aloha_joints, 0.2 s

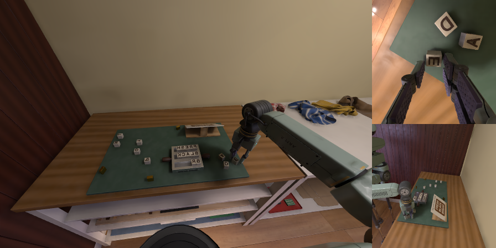R joints 98 99 -81 113 -78 94 -109, 565 -286 44, 0 0 -100, 82 58 0, 31. Torso joints 592. Base. Camera 242 -10 514, 78 -9 -62, -11 -99 0
[1.709, 1.734, -1.414, 1.979, -1.357, 1.648, -1.895, 0.26, 0.592, 0.000, 0.000, 0.000]

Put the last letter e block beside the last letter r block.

[1.709, 1.734, -1.413, 1.979, -1.356, 1.649, -1.895, 0.00, 0.592, 0.000, 0.000, 0.000]
